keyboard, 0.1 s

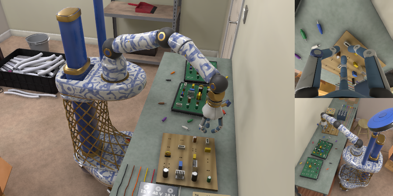R 286 850 880, -1 100 0, 2 0 -100, 25, tips 0 -20 146, 18 10 146, -18 10 146. Base. Camera 940, 0 61 79, 100 0 0

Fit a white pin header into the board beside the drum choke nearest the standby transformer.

> f4 s2 e2 x1
